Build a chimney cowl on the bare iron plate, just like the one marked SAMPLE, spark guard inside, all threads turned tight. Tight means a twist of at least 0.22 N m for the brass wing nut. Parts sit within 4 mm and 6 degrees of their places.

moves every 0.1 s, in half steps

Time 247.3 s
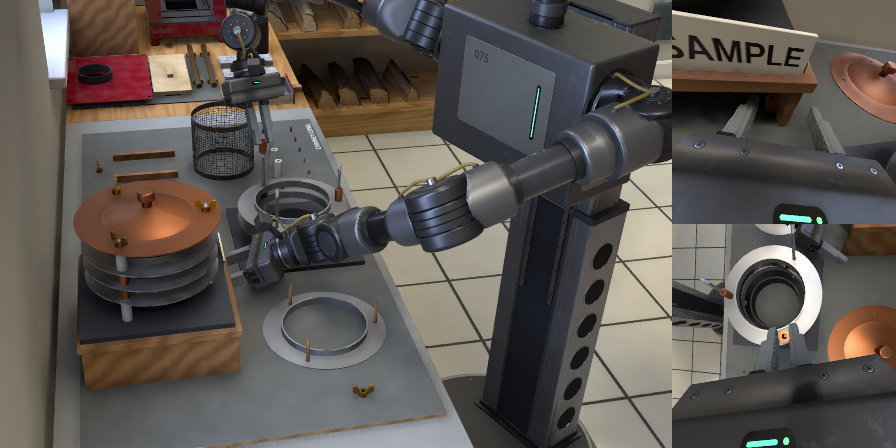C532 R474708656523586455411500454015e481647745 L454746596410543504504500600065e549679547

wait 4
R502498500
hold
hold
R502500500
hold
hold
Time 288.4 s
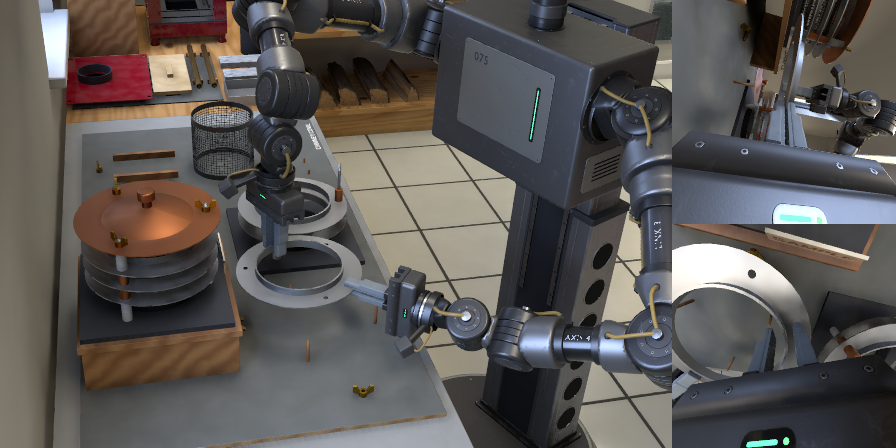C532 R483726588500600500439500579024e477632644 L514726564411500546500400500002e627704501

R502500502
R502500502500500500476
hold
hold
hold
hold
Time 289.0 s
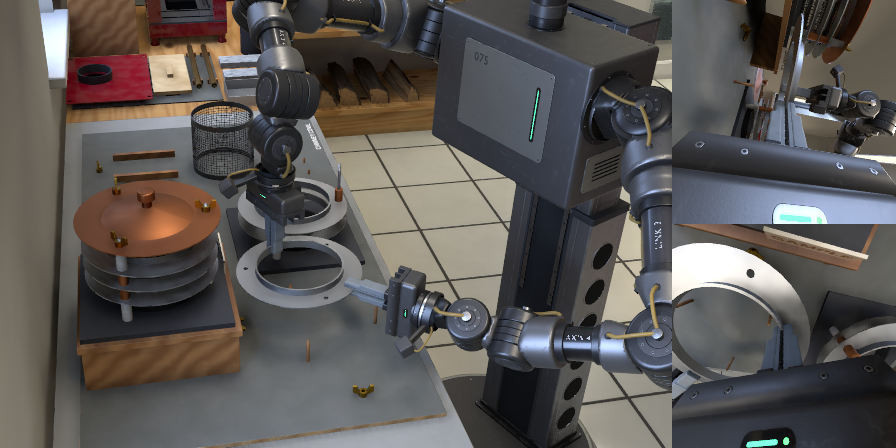C532 R483726588500600500439500579002e476632644 L514726564411500545500400500002e627704501

hold
L500496502502500502528
hold
L500496500
hold
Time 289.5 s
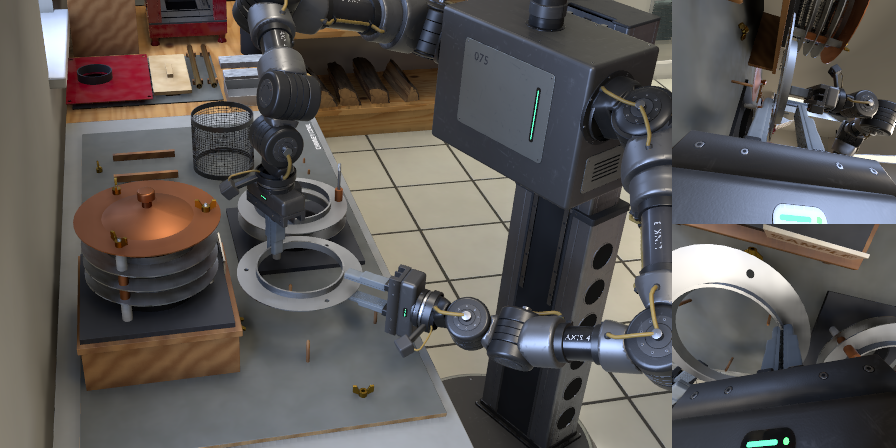C532 R483726589499600501438499579002e477632644 L514725564411499545501400499030e627705501

hold
hold
L509500497
L522500492
R500490498498500498500 L540500483
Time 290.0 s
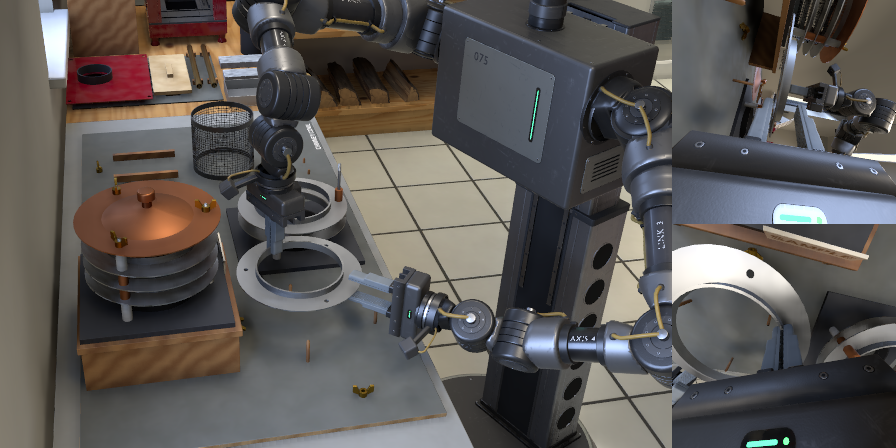C532 R483726589499600501439499579002e477632644 L517725563411498545501400499030e629704501

R502482498 L554502473e549478486
R502474498 L556502471
R502472500 L547500478
R500474502 L531500487
R500484502 L513500494
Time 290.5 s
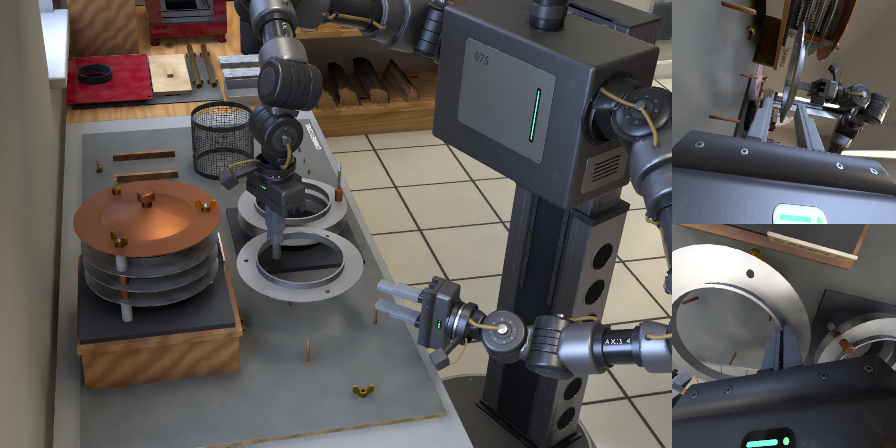C532 R483721588500600501438499579002e477629645 L528726557411498545501400499030e640700499

R500492500496500497500
L500500500
hold
hold
hold
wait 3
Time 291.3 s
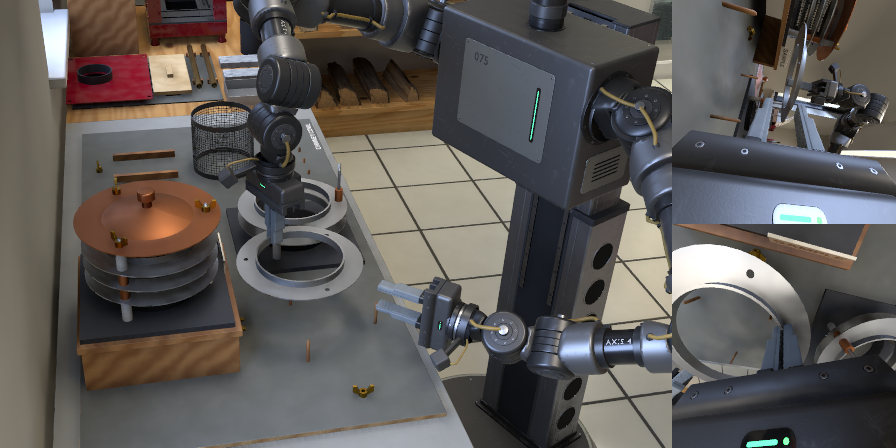C532 R483721588500600500438500579002e477629645 L528726557411498545501400499030e640700498

R496482510498490500500 L502500488493502495500
R491464519498480500500 L503498474482506489500
R485440530498468498500 L502494456471508481500
R479428539498458498500e502442547 L503494446462510475500
R474430546496450497500e502440555 L503494438456508474500
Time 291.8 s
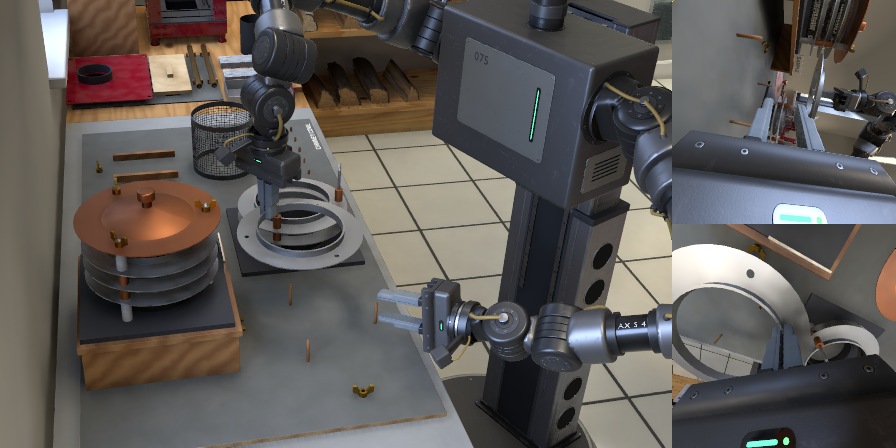C532 R479709595500600500420500560002e477621652 L528725548415521548488403520030e642688494

R473442550496446497500e500452557 L503494436454508474500
R473460552498446498500 L503494436454506474500
R473476550498446498500 L503492436455504476500
R473488550498446498500 L504494434453500478500
R473494548498446498500 L503494436453498480500
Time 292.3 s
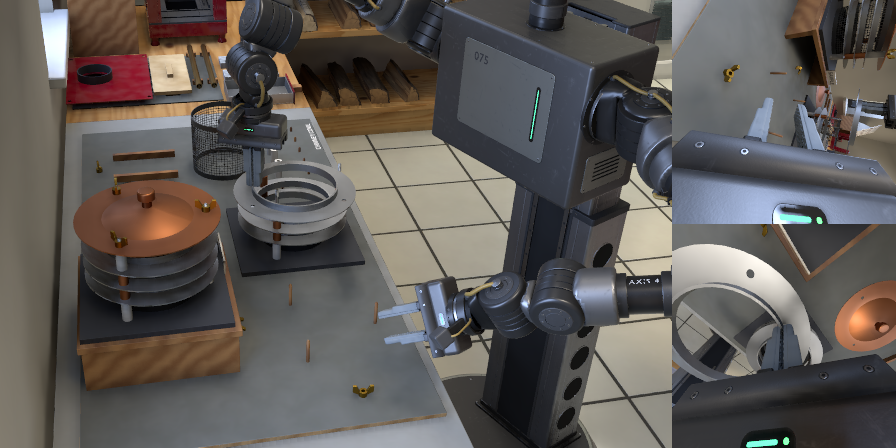C532 R472702607501600500401501516002e476613665 L529724531424554535471423556030e641670490

R473496550498444498500 L503492438455498480500
R475498550498446498500 L502492441456496482500e472452495
R475500548500446498500 L501494449464496488500e474456497
R476506545500450498500 L502496466473496491500e482474499
R482516531500464498500e484522522 L501500482e488488500
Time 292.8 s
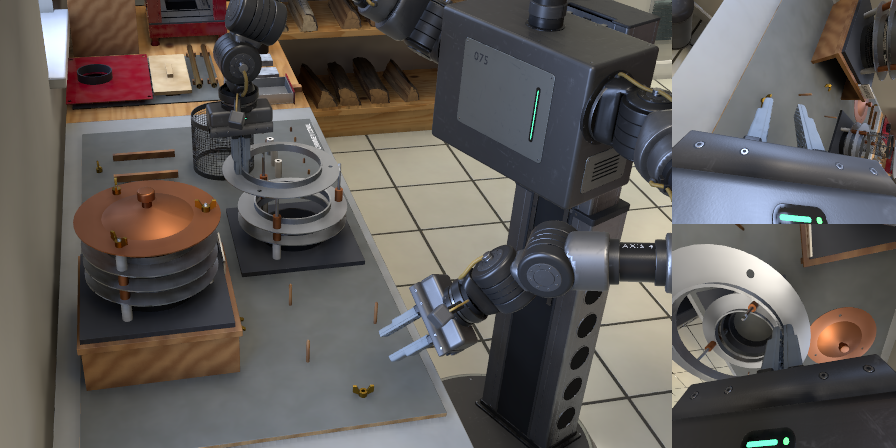C532 R466703619501600500405501470002e475611676 L529722519430570514461446575030e636660489

R491526519500480498500e481530513 L501500492494500497500e494494499
R496522510e490524500
R499508504
R502498500501500496500
R504496501 L502498502
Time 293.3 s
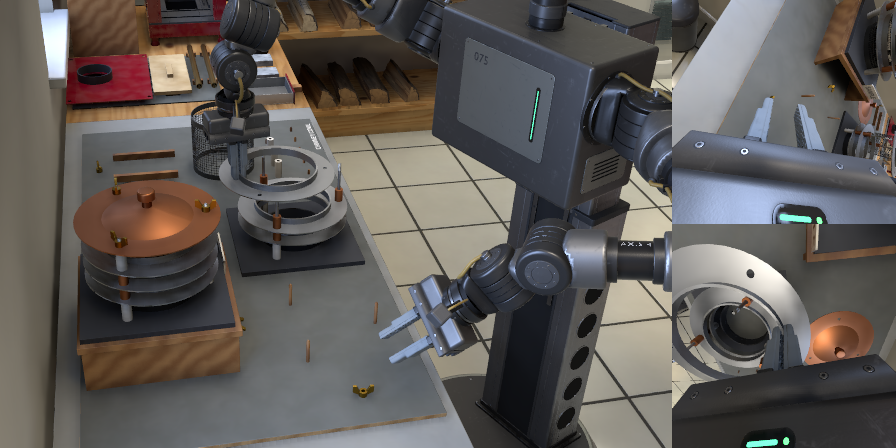C532 R465707621502600500407502464002e472616678 L530722519431571514461448576030e635659489

R502496500502500498500
hold
R502496500502500498500
hold
R506498509
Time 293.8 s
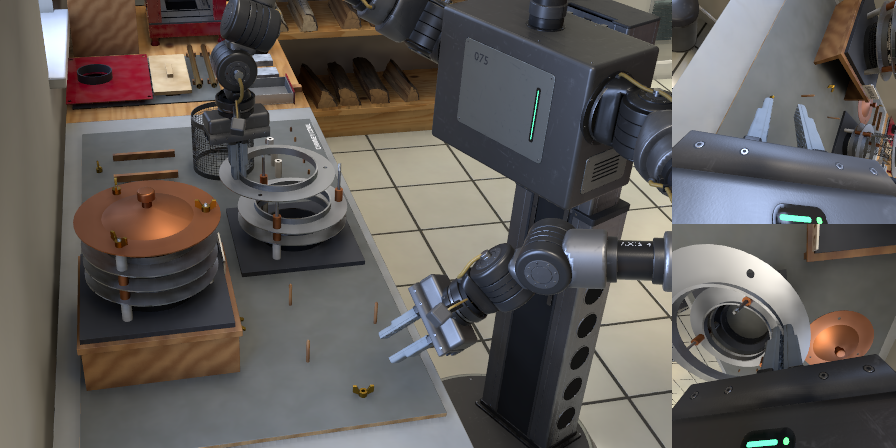C532 R465707621502600501407502464002e472615678 L529722519431571514461448576030e635659489

R512502522
R518504536
R523504543
R525504543501502496500
R525504541
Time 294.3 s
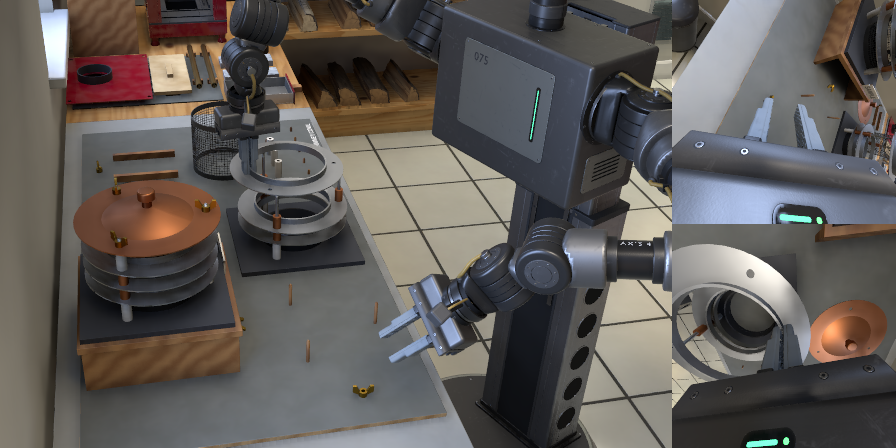C532 R469709630502600500406502465002e471616686 L529722519431571514461448576030e635659489

R521504532
R514504523
R508502514
hold
R502502500
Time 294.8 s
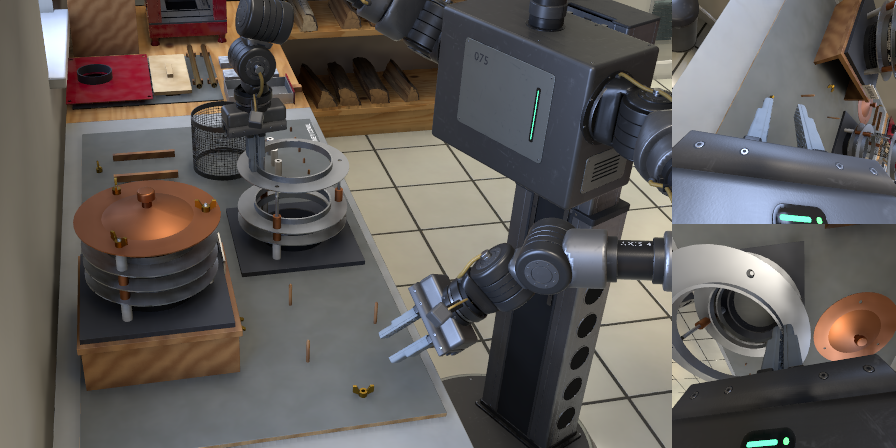C532 R472710634503600501406503465002e471617691 L529722519431571514461448576030e635659489

R502508500
R502510500
hold
R502500500
hold
hold
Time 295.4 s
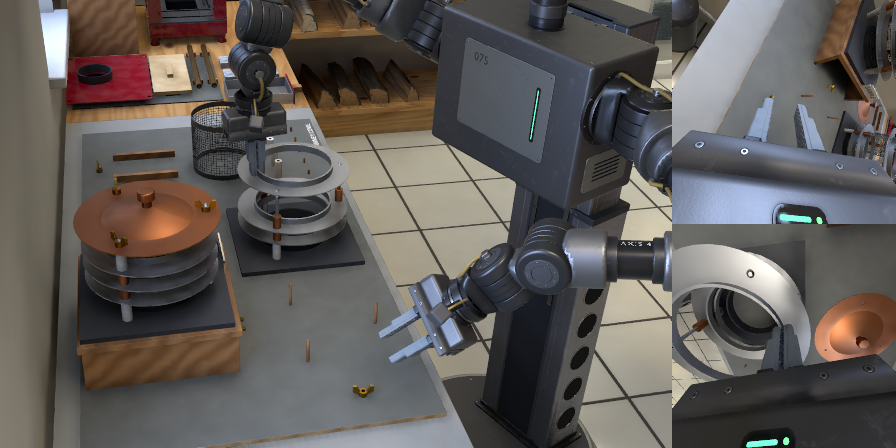C532 R472712634503600501406503465002e470619690 L529722519431571514461448576030e635659489

R502514500
R500532500
R500548502e483540493
R500554500e481548495
R502546500e485542493
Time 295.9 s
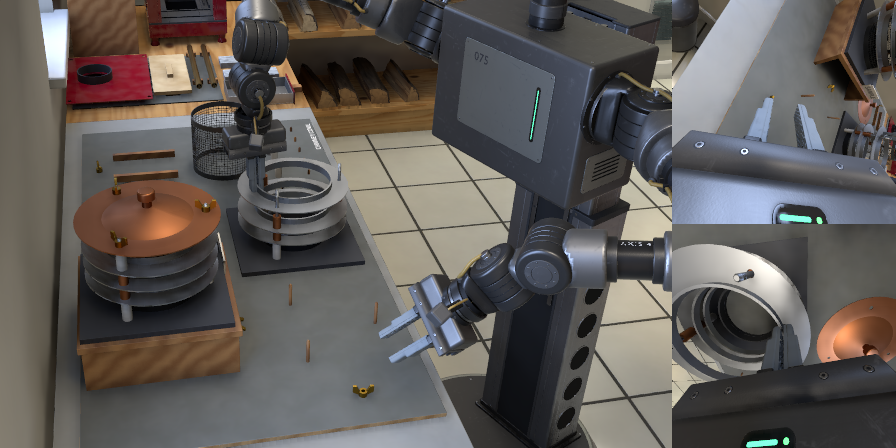C532 R472723634503600501406503465002e467625689 L529722519431571514461448576030e635659489

R502532502
R504514503
R504506501500500500515
hold
R502500500
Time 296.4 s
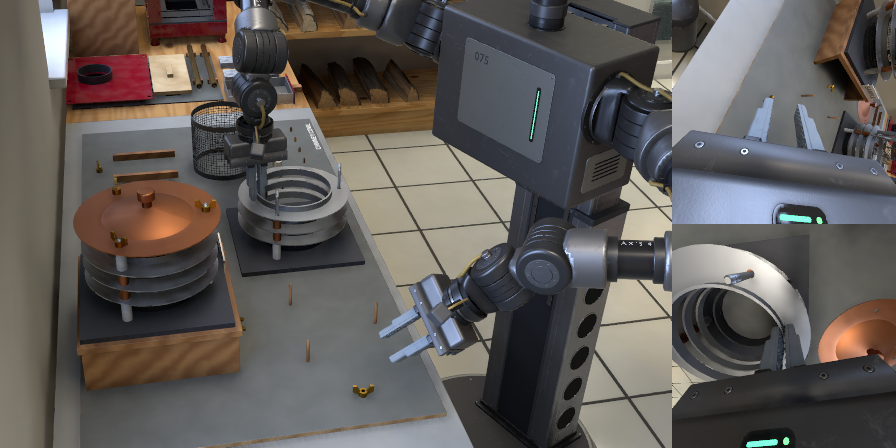C532 R472726634502600500406502465006e466629688 L530722519431571514461448576030e635659489

hold
hold
hold
R500478502
R497454504
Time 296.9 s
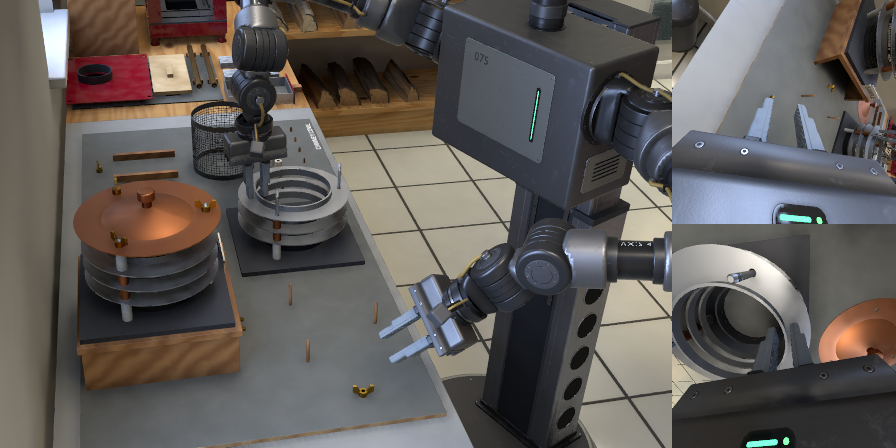C532 R472723634503600501406503465017e466628688 L529722519431571514461448576030e635660489

R485436518
R469436535
R449450560
R434466576
R439480570e512494561
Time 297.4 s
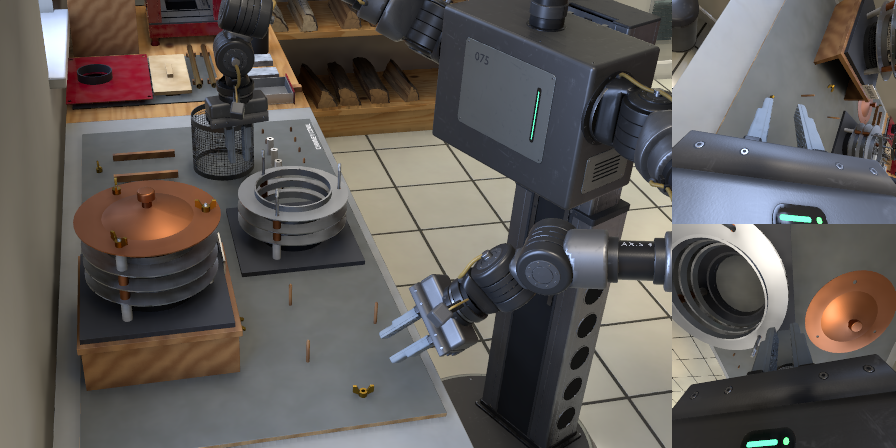C532 R461711646503600500406503465017e470623702 L530722519431571514461448576030e635659489

R456488553
R477492528
hold
hold
hold
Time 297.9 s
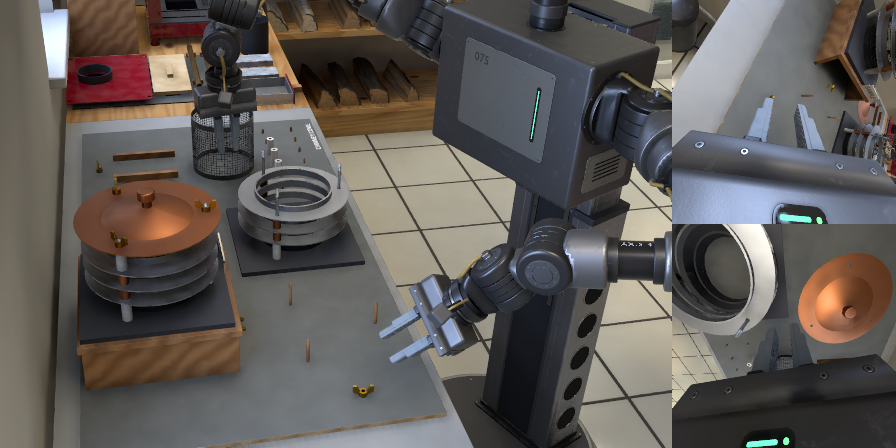C532 R457710652503600501406503465017e471622708 L530722519431571514461448576030e635659489

hold
hold
hold
B500500492
B500500477
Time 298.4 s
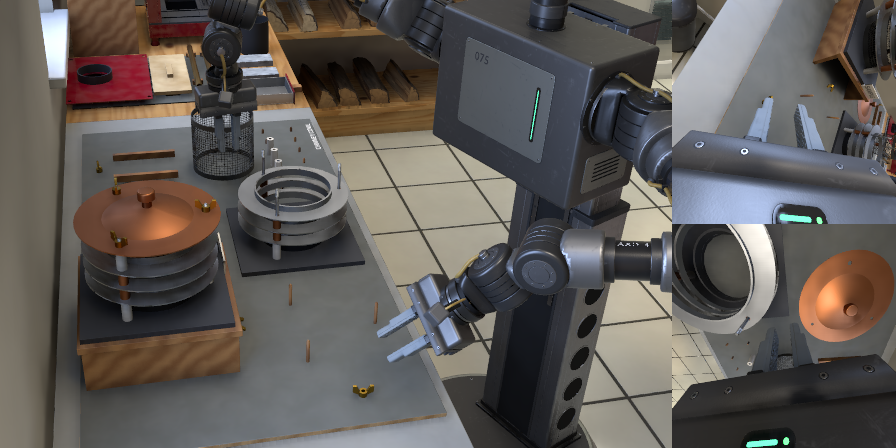C532 R457709654503600501406503467017e471622708 L528722520431571515462448576030e634659488

R499500504 B500500460
L495498505 B500500448
B500500438
R499500504 B500500432
L500500500 B500500431
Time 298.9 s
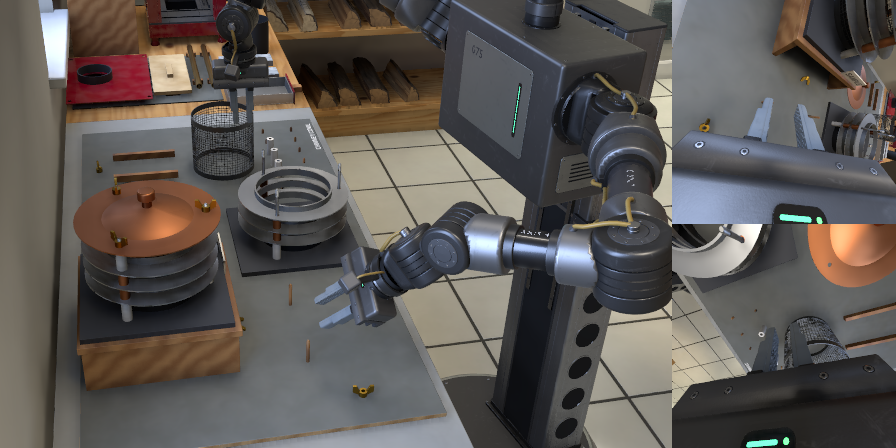C532 R462710688503600500401503488017e487622735 L501722542436571530480448583030e601659487

B500500435
B500500443
B500500453
R500500498 L502500498 B500500469
B500500484
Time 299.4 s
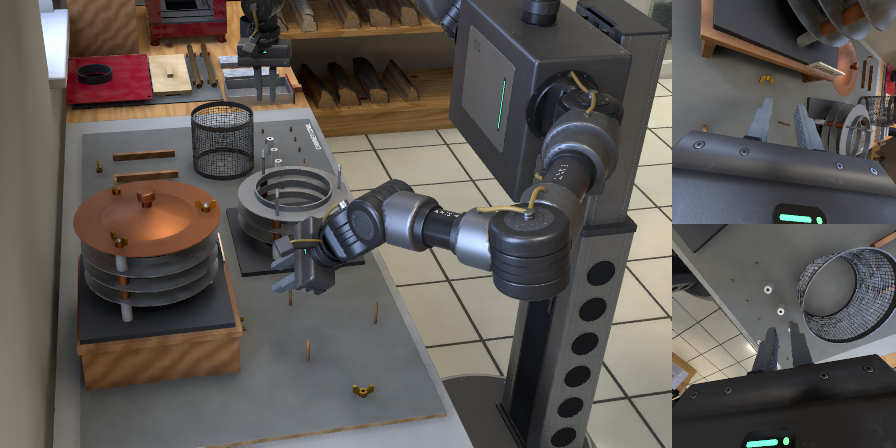C532 R472710714503600499400503506017e507622758 L485722563442571540495448585030e569659492

R499498494 L503500494
R499498494
hold
hold
hold
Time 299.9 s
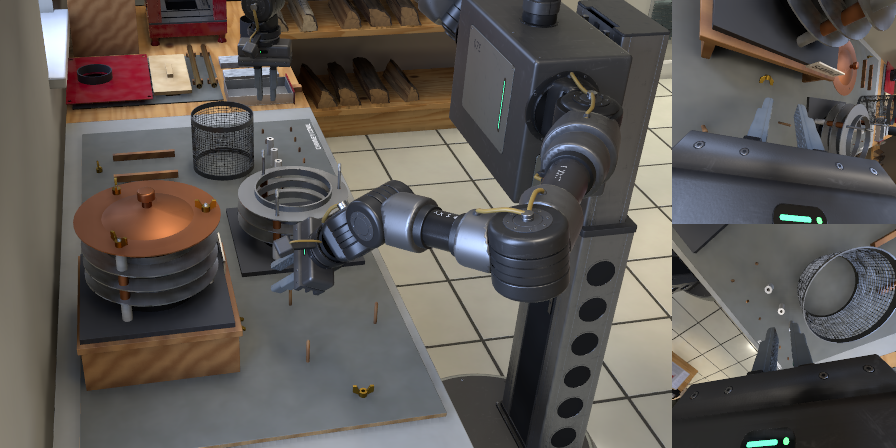C532 R472710713503600500400503506017e507622758 L485722562442571540495448585030e569659492

R500500514487506502517
R501500527475512504500
R502500545462518508500
R502508555454522510500
R501540553454522510500
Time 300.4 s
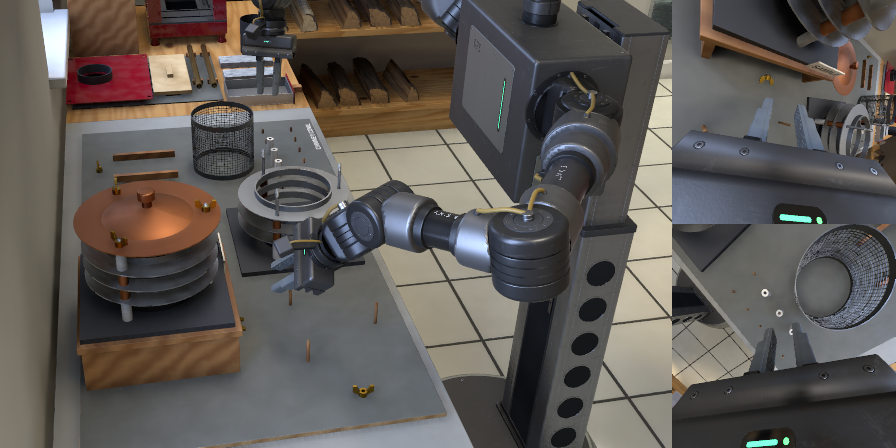C532 R472711722496596472402501519030e520632776 L485722562442571540495448585030e569659492

R500578545457520511500e582614586
R498604534468516509500e563606560
R499612528476512508500e548578539
R501596518485508505500
R503570509493504505500
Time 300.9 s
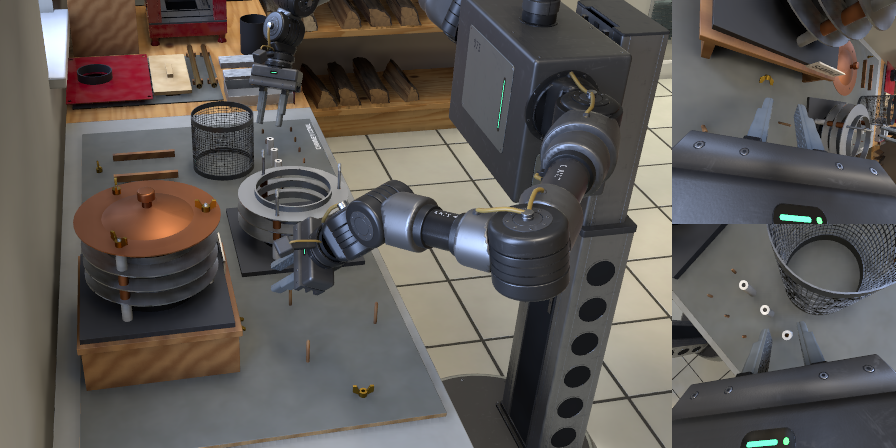C532 R472735729486587453404501529034e534653790 L485722562442571540495448585030e569659492

R500538502
hold
R500502498500500500500
hold
hold
R500516500
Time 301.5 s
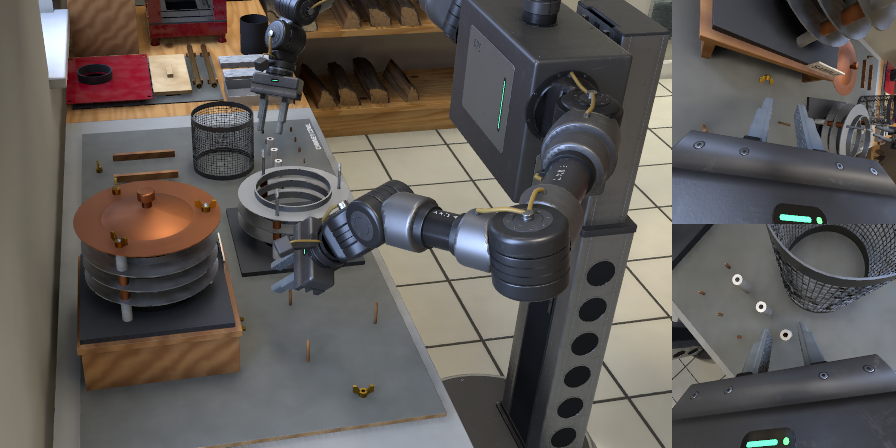C532 R472738729485587452404500529034e534655790 L485722562442571540495448585030e569659492

R500532500
R502542500
R502538502
R502524502
R502510500500500500466
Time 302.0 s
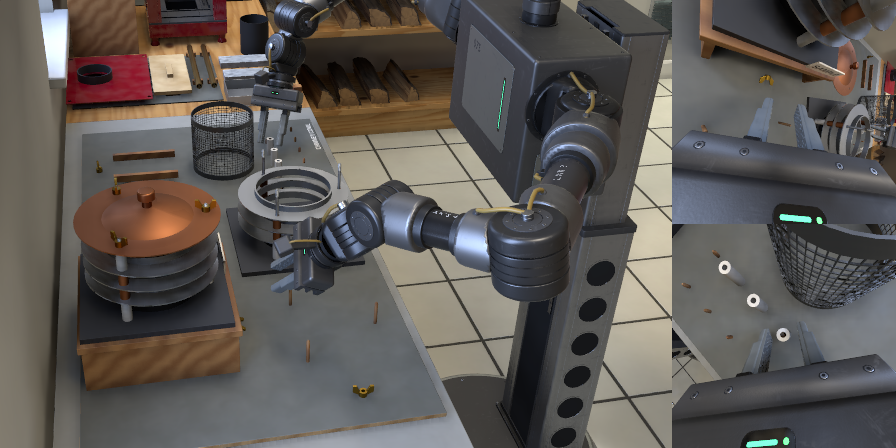C532 R472746729486587452404500529034e532657789 L485722562442571540495448585030e569659492

hold
hold
R500498500
R500496500
R500478500
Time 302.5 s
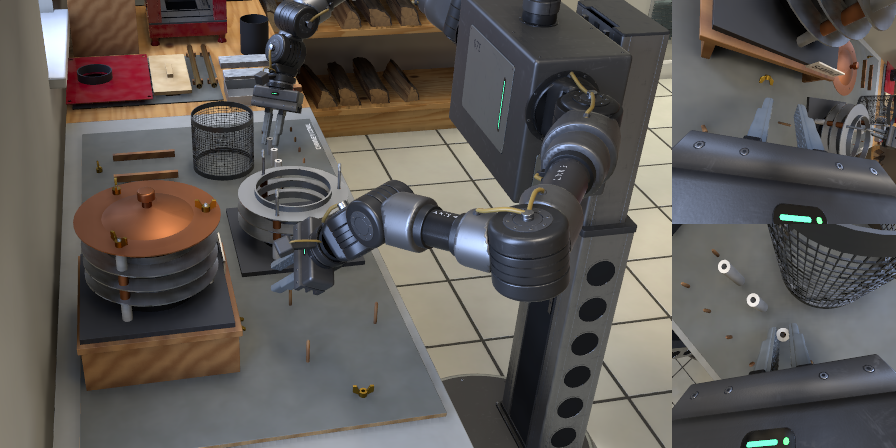C532 R472746729486587452404500529014e532657789 L485722562442571540495448585030e569659492

R503458496
R510440475500492500500
R523432451500482500500
R536434421500470500500
R544442402500464500500
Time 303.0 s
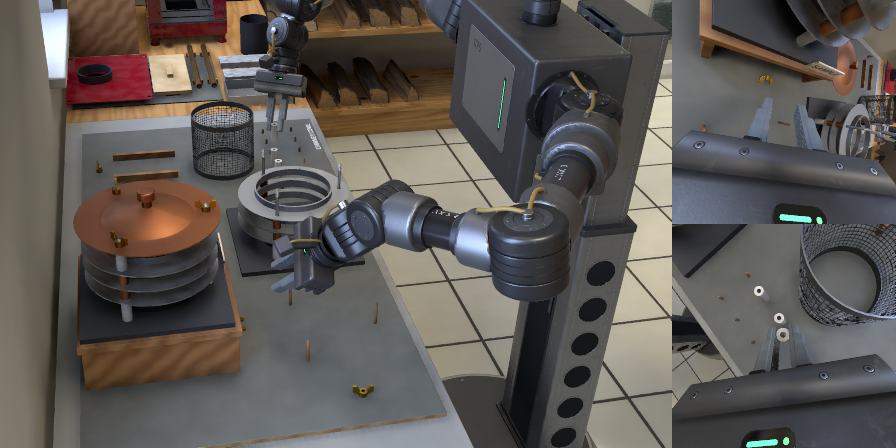C532 R477732721490587451402500519014e532653789 L485722562442571540495448585030e569659492

R547448393500460500500
R550450391498460498500
R552450389498458498500
R550450391500460500500
R550448391500460500500
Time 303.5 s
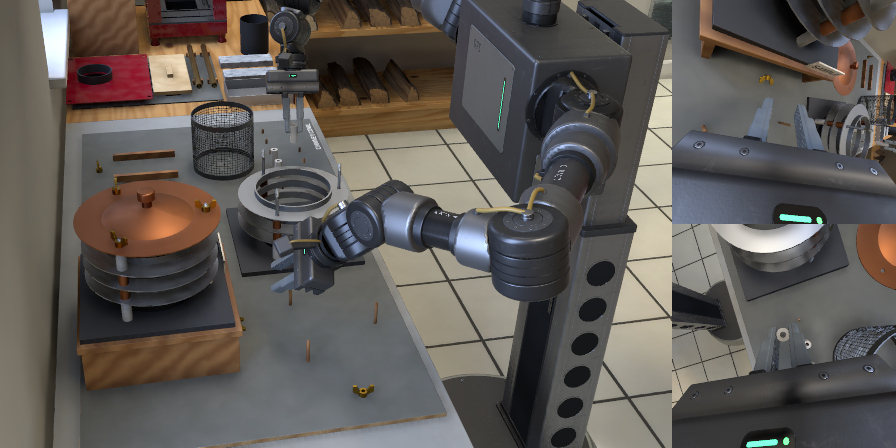C532 R489720694507587451401500484014e518646778 L485722562442571540495448585030e569659492

R552448389498460500500e434450425
R552450389498458500500e434448415
R550450391500460500500
R550450391500460498500
R549452393498460498500
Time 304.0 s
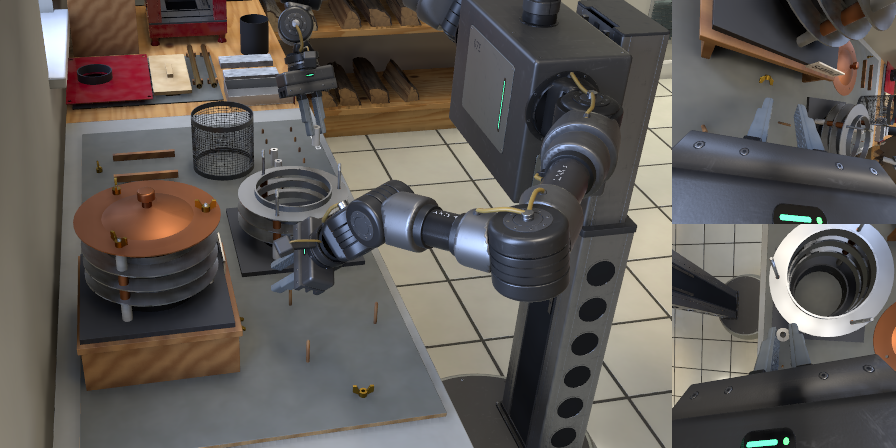C532 R501707666524587457413500451014e501634756 L485722562442571540495448585030e569659492

R546460402498464500500
R539472419498470500500
R526494446500480500500e477484433
R514514468500488500500
R507516485
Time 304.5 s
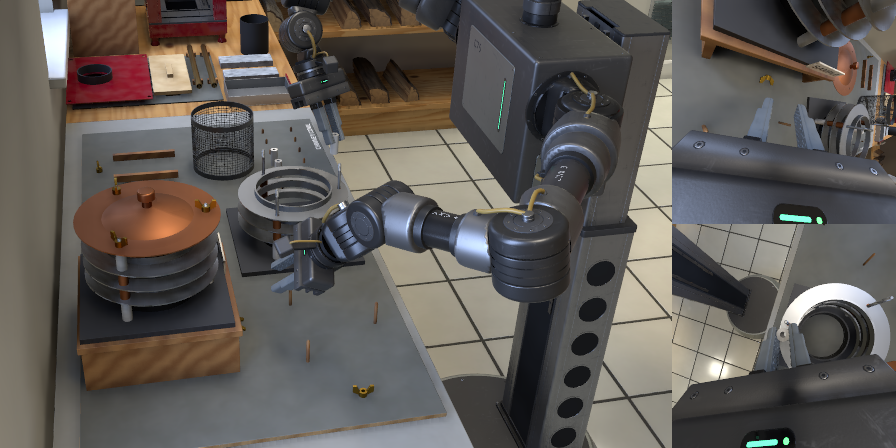C532 R509703648534587464426500433014e493629736 L485722562442571540495448585030e569659492

R501508496498498500500
hold
hold
hold
R505500495
